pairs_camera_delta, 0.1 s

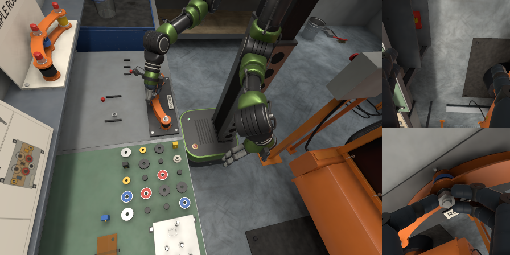R -168 -144 817, -10 48 87, 26 -84 48, 14, tips 0 -17 129, 12 14 131, -12 14 130. L 191 114 634, -13 59 79, 98 -3 19, 126, tips 0 75 145, 12 -74 147, -12 -74 147. Base. Camera 702, 12 -52 -84

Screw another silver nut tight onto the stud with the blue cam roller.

R: position x=+0 y=+0 z=+0 rotation rx=+3.6 ry=-15.4 rz=-24.9 grip=+6 thumb thumb_x=+0 thumb_y=-3 thumb_z=+0 index index_x=+0 index_y=+3 index_z=+0 middle middle_x=+0 middle_y=+3 middle_z=+0 | L: position x=+0 y=+0 z=+0 rotation rx=-0.1 ry=+0.0 rz=+0.0 | base forward=+0 left=+0 turn_left=+0.0
